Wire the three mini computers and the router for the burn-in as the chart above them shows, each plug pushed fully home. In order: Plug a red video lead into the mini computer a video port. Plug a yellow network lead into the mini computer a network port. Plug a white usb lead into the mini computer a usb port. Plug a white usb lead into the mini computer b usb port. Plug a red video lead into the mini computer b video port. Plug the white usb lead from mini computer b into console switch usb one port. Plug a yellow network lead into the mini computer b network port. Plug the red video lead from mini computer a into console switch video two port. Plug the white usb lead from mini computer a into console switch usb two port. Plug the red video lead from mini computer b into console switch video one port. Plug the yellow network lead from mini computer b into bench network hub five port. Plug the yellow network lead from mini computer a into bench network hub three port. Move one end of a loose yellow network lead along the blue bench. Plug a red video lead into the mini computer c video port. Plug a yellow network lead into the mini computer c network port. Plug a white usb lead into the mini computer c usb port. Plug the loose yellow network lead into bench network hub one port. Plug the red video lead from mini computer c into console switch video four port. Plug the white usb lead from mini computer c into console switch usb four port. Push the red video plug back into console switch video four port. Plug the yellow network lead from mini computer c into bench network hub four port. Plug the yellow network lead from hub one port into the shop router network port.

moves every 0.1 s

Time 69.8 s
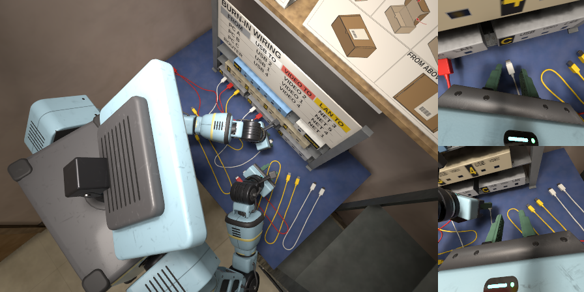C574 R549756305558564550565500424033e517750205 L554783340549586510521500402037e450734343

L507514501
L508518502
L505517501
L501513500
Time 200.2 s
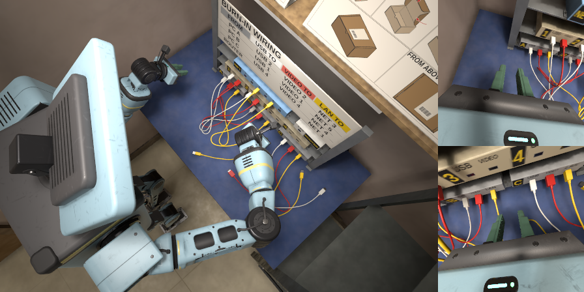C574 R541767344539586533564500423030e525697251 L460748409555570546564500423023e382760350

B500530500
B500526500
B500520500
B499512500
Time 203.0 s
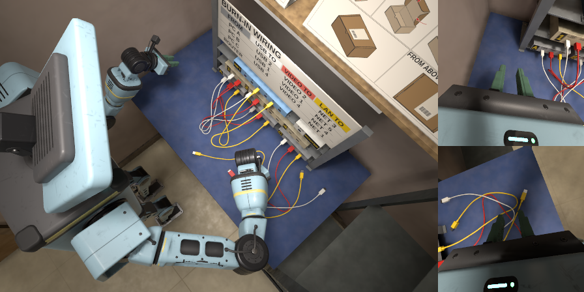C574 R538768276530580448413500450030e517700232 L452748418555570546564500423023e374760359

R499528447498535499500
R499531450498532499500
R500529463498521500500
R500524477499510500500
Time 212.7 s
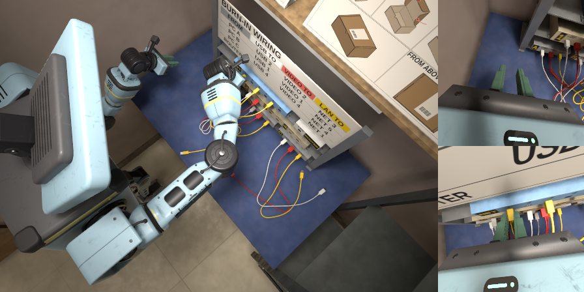C574 R519739396546580539565499424013e499688298 L451748418555570546564500423023e374759359

hold
hold
R502501499
R500501497501500499511
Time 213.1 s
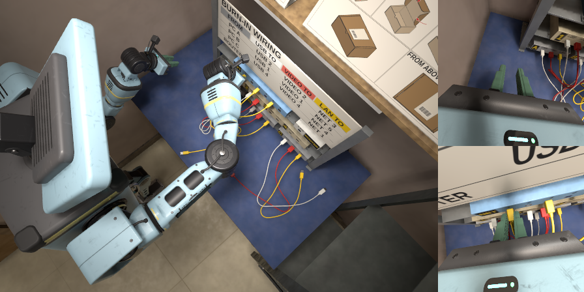C574 R519739396546580539565499424013e499688297 L452748418555570546564500423023e374760359

R499501497
R499501497
hold
R499499498500500500508
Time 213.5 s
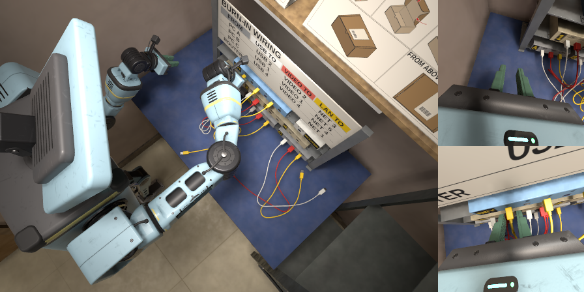C574 R519739395547579539565499424030e500688296 L452748418555570546564500423023e374759359

R494495490499497501500
R489491478499491501500
R488494462499482501500e531493453
R488502449499474502500e535496436
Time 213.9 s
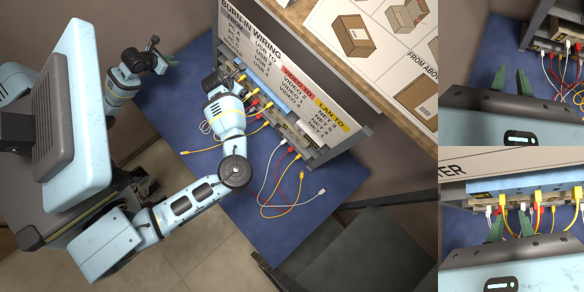C574 R514737383538580546578499437032e508686285 L452748418555570546564500423023e374759359

R490510442498470502500e531501428
R492515440498469502500e523504428
R493519440498469502500e516504430
R494521440497469501500
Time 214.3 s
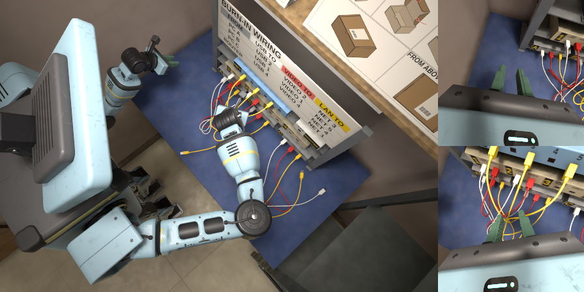C574 R511743357513583555597499477032e519687255 L452748418555570546564500423023e374759359

R495524441497469501500
R497526441498470501500
R498530442498470501500
R498532443497471500500
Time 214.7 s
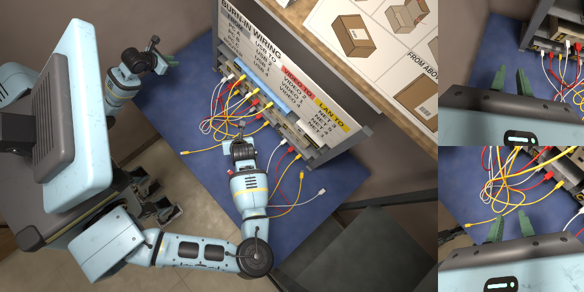C574 R510755332489585552598499522032e518690230 L452748418555570546564500423023e374760359

R499534445497472500500
R499537446498473500500
R500542450498475499500
R500545456498479499500e494511487
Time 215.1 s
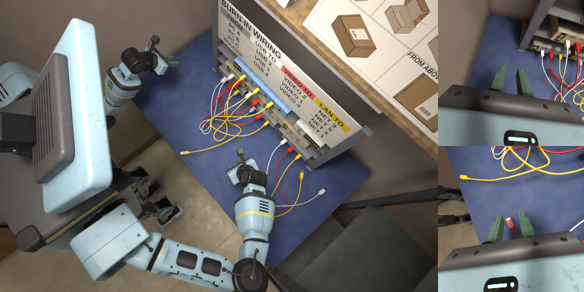C574 R510771310472586542583500556032e514694217 L452748418555570546564500423023e374760359

R500541470499486499500e496510496
R501534484e498510500
R501520494
hold
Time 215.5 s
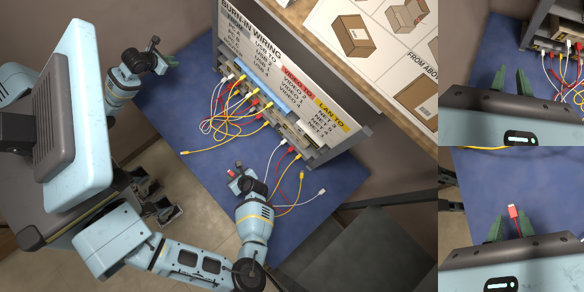C574 R510784304468586539578500563032e513698216 L452748418555570546564500423023e374760359

hold
hold
R499508504499496500500
R498515508499492500500
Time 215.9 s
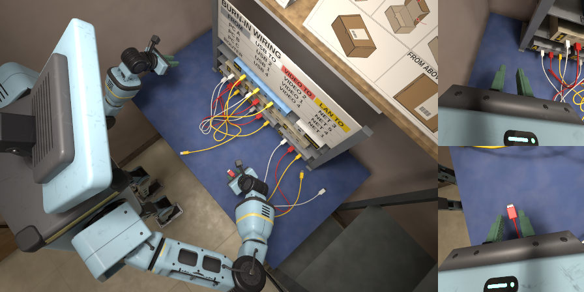C574 R510785305467587537575500566032e514699217 L452748418555570546564500423023e374760359

R498516507500493501500
R499513503500496500500
R500509500
R500505499500500500468
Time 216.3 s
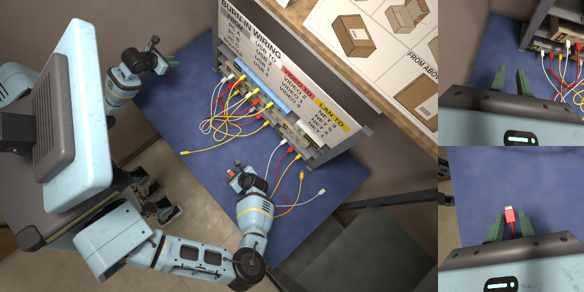C574 R510790307465587535572500570031e514702222 L452748418555570546564500423023e374760359

hold
hold
hold
R500499500
R504488502500504500500
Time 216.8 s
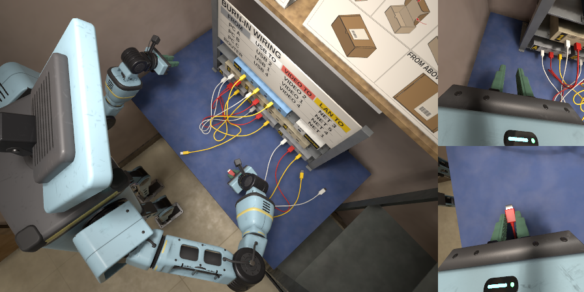C574 R510790306465587536572501569019e514703222 L452748418555570546564500423023e374760359

R509475504500510500500
R518467507500520500500
R526466510501528500500e500481488
R532469512501533500500
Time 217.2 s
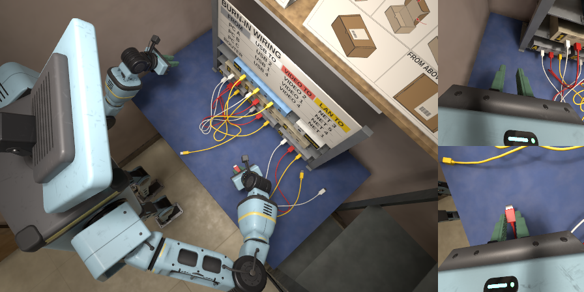C574 R517778309476587544588500548019e514696217 L452748418555570546564500423023e374760359

R534473512500534500500
R535478512500534500500
R536480513500534500500
R537482513500535500500
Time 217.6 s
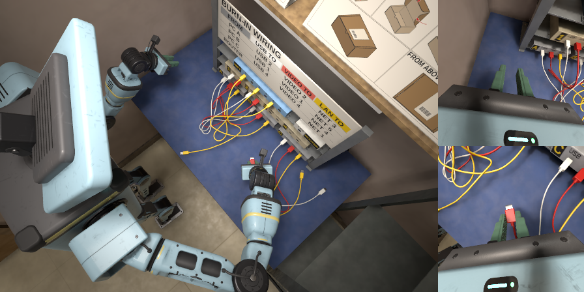C574 R532768315500587550600500499019e515692217 L452748418555570546564500423023e374759359

R538484512500535500500
R539485512500535500500e506495519
R540487513500535500500e507495525
R542488515500534500500
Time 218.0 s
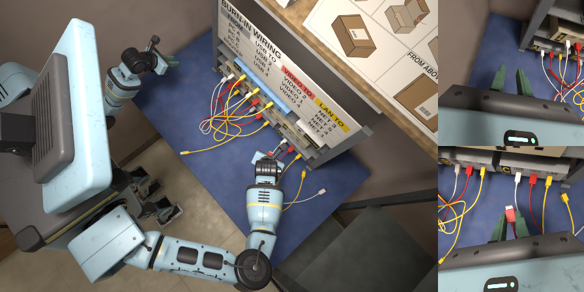C574 R549761320525587544587500450019e517690225 L452748418555570546564500423023e374759359

R542492515500532500500
R536496515500523500500
R527500513499513500500
R515501508
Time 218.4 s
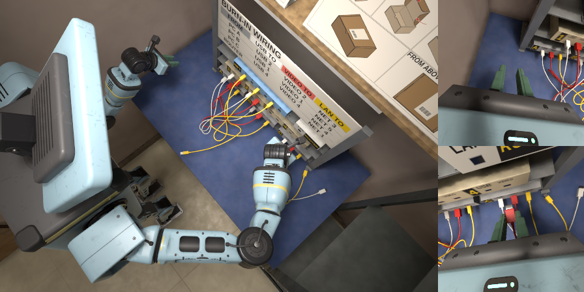C574 R564759327538587532565500424019e519691238 L452748418555570546564500423023e374759359

hold
hold
hold
hold
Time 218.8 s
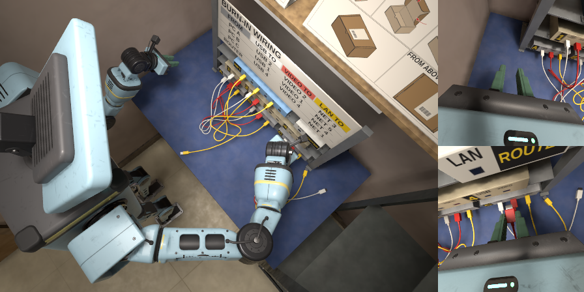C574 R565759328538587532564500423019e519691240 L452748418555570546564500423023e374759359

hold
R506501503
R511502507501499500500
R512501509
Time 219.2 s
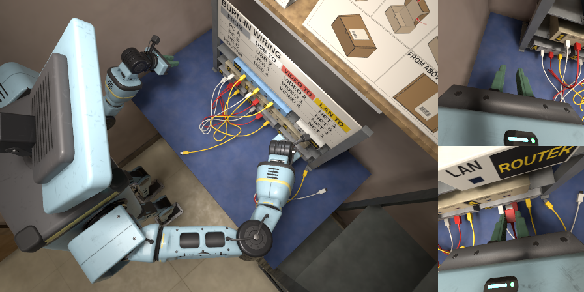C574 R568760330538587533565501424019e519692242 L452748418555570546564500423023e374759359

R510501508
R508500506500500499500
R505500504
R504499503
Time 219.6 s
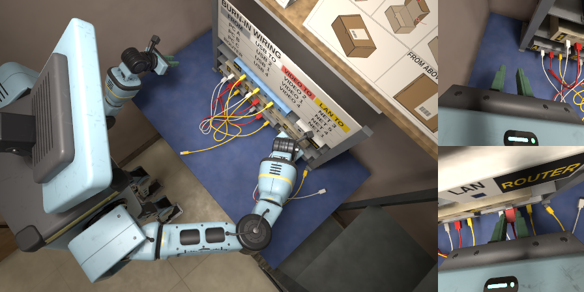C574 R571760332538586533565500424019e519693245 L452748418555570546564500423023e374759359

R503499503
R504500504
R505500505
R506501505
